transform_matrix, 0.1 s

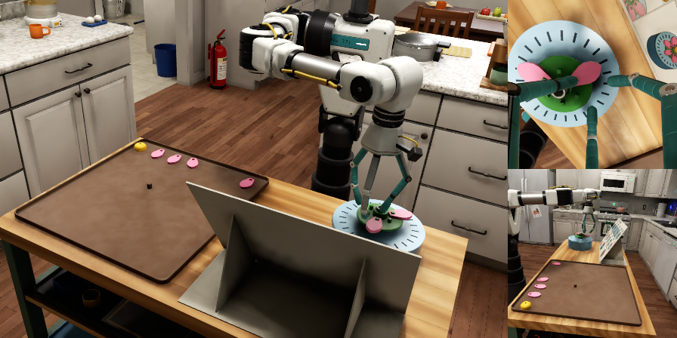R 546 203 149, 0 0 -100, 44 -90 0, 46, tips 0 -29 199, 26 15 199, -25 14 199. Base. Camera 1444 299 728, -80 -33 -50, -41 91 5
matrix: 0.898 0.441 0.000 0.546 0.441 -0.898 0.000 0.203 0.000 0.000 -1.000 0.149; gripper: 0.046; thumb: 0.000 -0.029 0.199; index: 0.026 0.015 0.199; middle: -0.025 0.014 0.199
base: 0.000 0.000 0.000

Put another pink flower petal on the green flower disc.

matrix: 0.901 0.434 -0.002 0.517 0.434 -0.901 0.000 0.138 -0.002 -0.001 -1.000 0.146; gripper: 0.048; thumb: 0.000 -0.030 0.199; index: 0.025 0.015 0.199; middle: -0.026 0.015 0.199
